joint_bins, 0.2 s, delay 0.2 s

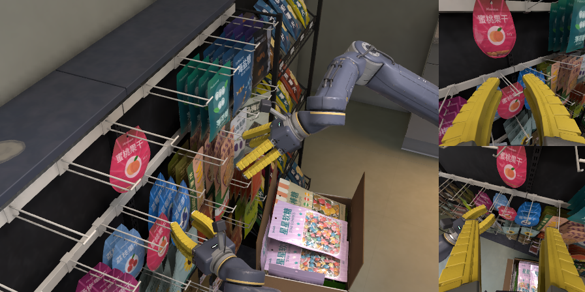R joints 116 9 -91 85 -143 95 -127, 729 67 1365, 79 6 -62, 0 -100 -9, 110. L joints 73 40 -67 77 -64 16 -51, 863 181 1217, 73 -68 -2, -68 -73 -3, 43. Camera 637 995 2135, 13 -77 -62, -99 -16 -1

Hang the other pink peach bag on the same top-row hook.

128 128 128 128 128 128 128 255 113 124 144 115 133 143 93 97
